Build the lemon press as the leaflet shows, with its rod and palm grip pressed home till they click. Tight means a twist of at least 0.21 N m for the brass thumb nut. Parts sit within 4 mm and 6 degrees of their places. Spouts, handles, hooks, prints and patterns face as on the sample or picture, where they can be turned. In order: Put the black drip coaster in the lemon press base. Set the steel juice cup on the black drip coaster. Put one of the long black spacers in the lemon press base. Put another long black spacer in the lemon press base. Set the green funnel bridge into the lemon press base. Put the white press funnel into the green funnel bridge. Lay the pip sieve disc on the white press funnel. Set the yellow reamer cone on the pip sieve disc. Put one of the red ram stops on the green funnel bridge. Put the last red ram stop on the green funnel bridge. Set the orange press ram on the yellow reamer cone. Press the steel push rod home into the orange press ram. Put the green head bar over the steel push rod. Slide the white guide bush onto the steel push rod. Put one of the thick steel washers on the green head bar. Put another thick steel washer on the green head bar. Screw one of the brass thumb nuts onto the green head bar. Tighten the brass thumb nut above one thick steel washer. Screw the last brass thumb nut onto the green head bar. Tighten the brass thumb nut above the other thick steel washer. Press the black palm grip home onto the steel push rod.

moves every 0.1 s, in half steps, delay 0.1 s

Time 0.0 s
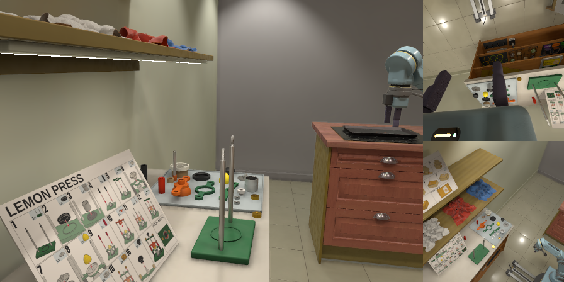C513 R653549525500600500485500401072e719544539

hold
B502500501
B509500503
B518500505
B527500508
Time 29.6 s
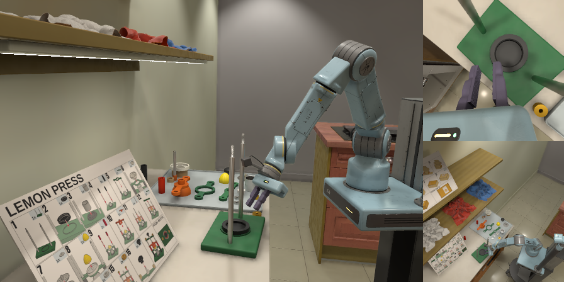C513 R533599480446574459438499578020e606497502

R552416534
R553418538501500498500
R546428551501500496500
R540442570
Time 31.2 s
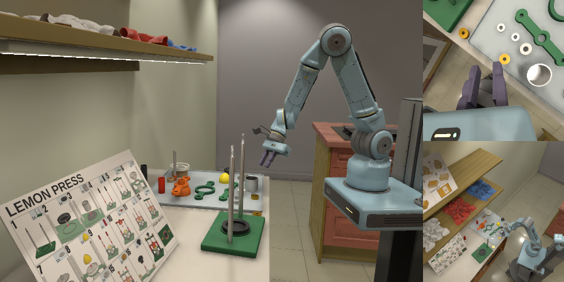C513 R549592552452580463438500578020e605479545

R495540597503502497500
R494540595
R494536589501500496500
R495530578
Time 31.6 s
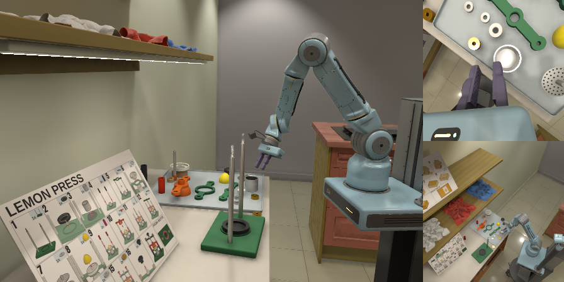C513 R548601573454581464438500579020e591487555

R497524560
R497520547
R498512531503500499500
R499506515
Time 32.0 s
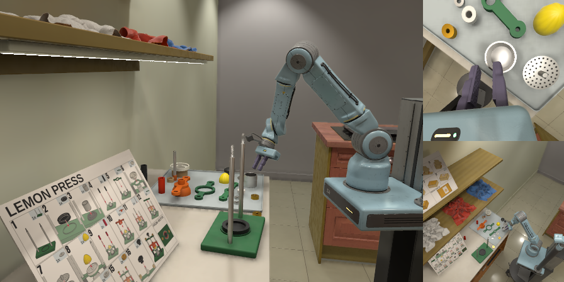C513 R547606586455582464438500579020e584493565

hold
hold
R505500510500512500500
R509500524500524500500
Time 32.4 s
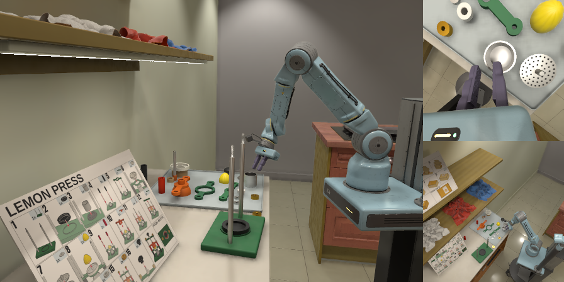C513 R547607587455582465439500579020e583494566

R513498536500536500500
R515500543500542500500
R513500536500536500500
R510500527500526500500
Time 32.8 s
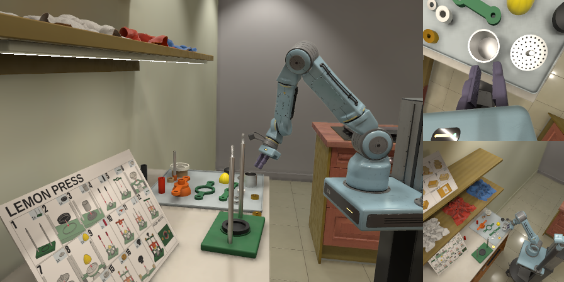C513 R550607595447582479463500593020e584494566

R506500515499514502500
hold
hold
hold
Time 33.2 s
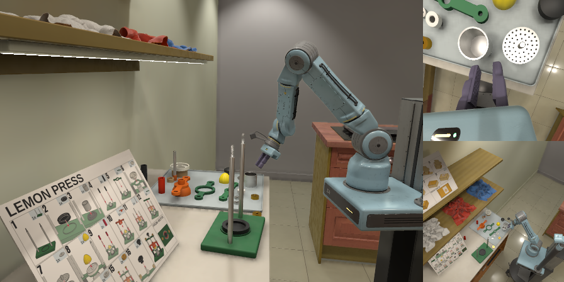C513 R552607598445582483471500596020e583494566

R495510496501500498540
R489520496501500498540
R485526495500498500540
R485526495500498500535
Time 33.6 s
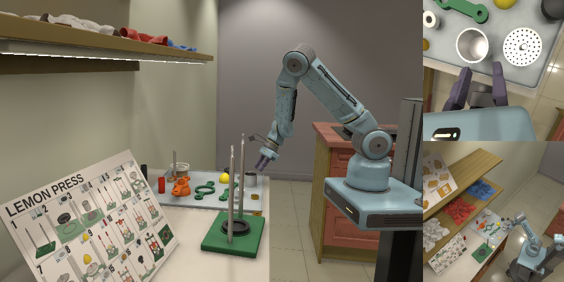C513 R550609597445582483471500596041e581495566

R483526494
R480524491
R474520489
R470516488
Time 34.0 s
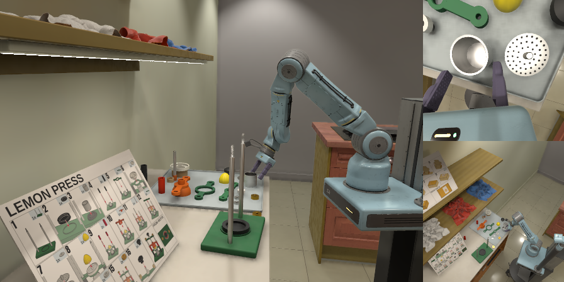C513 R546615596446582483471500596070e576501565

R472516489
R478512491
R488506492
hold
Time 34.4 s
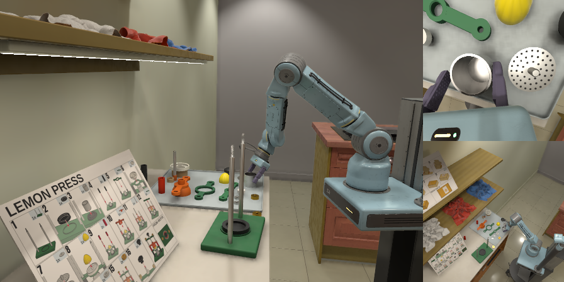C513 R540618593446582483471500596070e573505562

hold
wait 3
R501500503
hold
R499502502
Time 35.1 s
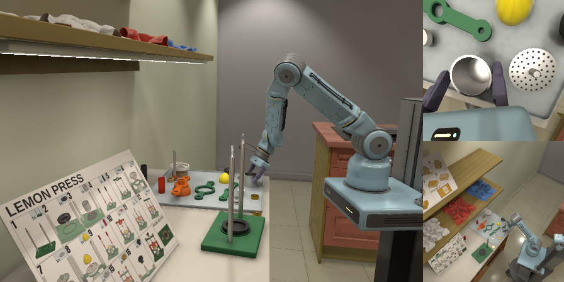C513 R540618593445582483471500596070e573505562

hold
hold
R500498500500500500479
hold
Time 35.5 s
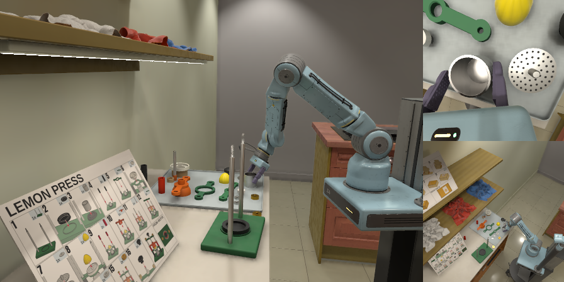C513 R540618594446582483471500596070e572505562

R500500500
hold
hold
hold
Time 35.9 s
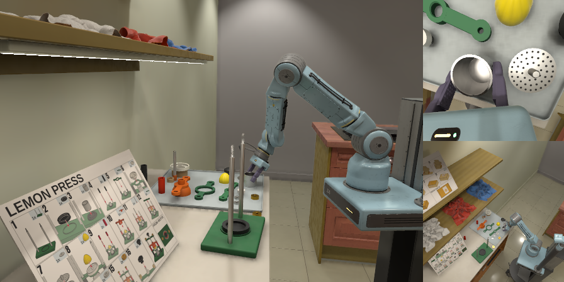C513 R540618594446582483471500596054e573505562

R500500500500500500492
hold
R500498500
R500484500500500500504
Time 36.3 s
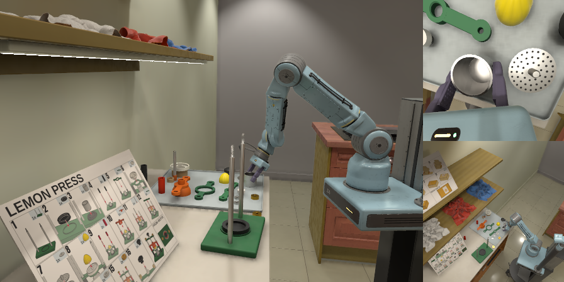C513 R540618594446582483471500596054e573505562

R501466496
R504452480500502500500
R507448460500504500500
R513464428500506500500
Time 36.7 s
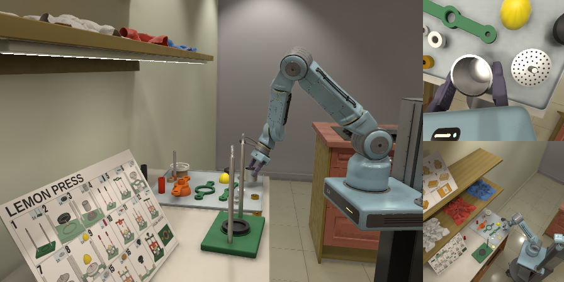C513 R541610591445582484472500596054e578499560

R519486405500508500500
R522498396500508500500
R522498394500508500500
R522498396500508500500
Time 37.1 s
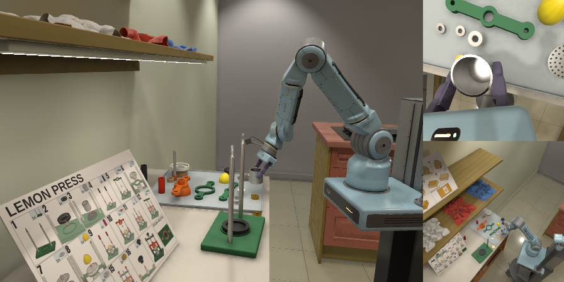C513 R545607570444582487477500597054e586492544

R520498393500508500500
R520498393500508500500
R522496394500508500500
R522496396500508500500
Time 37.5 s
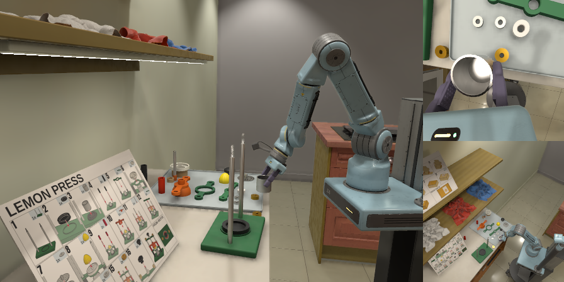C513 R549606546444582491484500599054e596490525

R522498394500508500500
R522498394500508500500
R522498396500508500500
R519498397498508499500
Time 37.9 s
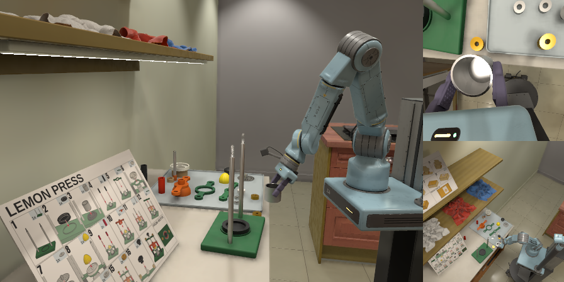C513 R554605523443582495490499600054e611490508

R519498397498508499500e580520429
R511496396500508500500e583528428
R498496396499508502500e565530443
R467498409499508502500e520526464
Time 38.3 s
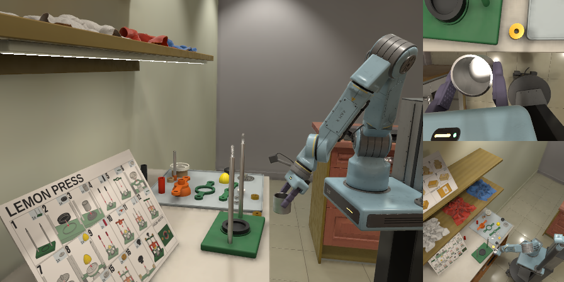C513 R557605500443582498496500600054e628494493

R435498428500508500500e474522483
R409498457500506500500e436518504
R398498483498504499500e415512523
R404502498498502499500e412512530
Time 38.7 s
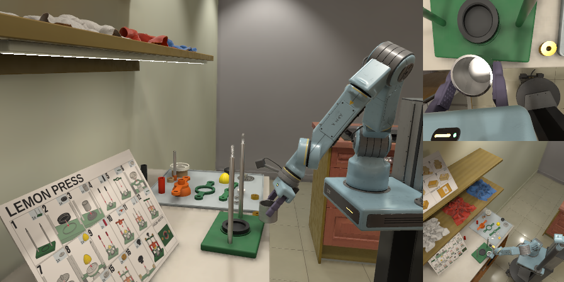C513 R541605486443582502502499600054e625499488

R415506504e421516529
R437512505e441518519
R460512506e463516509
R482508505e482510503
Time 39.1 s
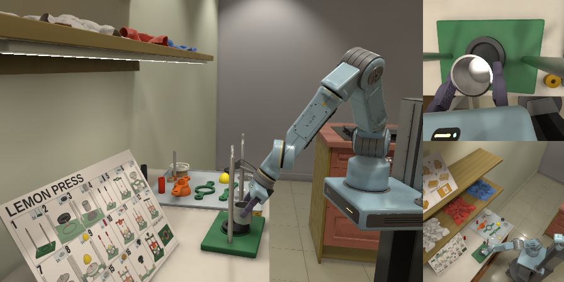C513 R525607487443582502503500600054e608502494

Re495502503
hold
hold
R500500500
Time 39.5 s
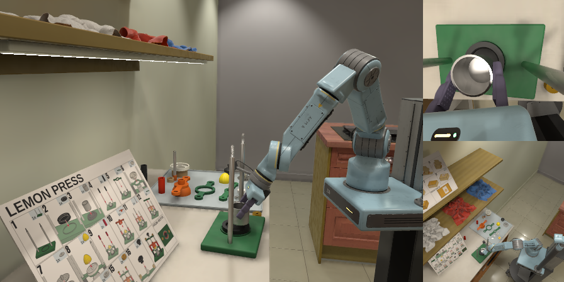C513 R524607488443582502502500600054e606504494

R497502501
R493504502
R491504503502502501500
R491504503
R493506502
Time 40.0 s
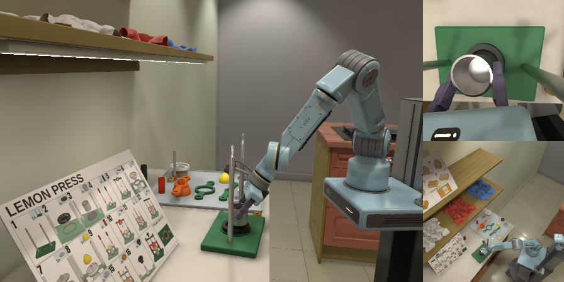C513 R522608488443582502503499600054e605505494

R495510503
R496510499
R496510499
R498510499
